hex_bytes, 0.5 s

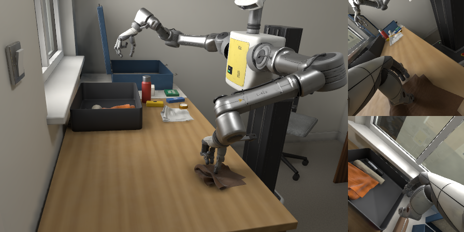R -258 268 1620, 0 100 0, -94 0 -33, 39, tips 14 23 134, 26 78 135, 7 78 135, -11 43 71. L 168 533 901, -2 100 5, 30 5 -95, 45, tips 13 -17 134, 25 -79 136, 7 -78 136, -11 -43 72. Base. Camera 551, 2 36 93, 100 -5 0

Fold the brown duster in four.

8008008008008008009F28008008008008008008008008008008008007FA82880080080080079C80380F7F68007DE7FB8017D27FE800800800800800800
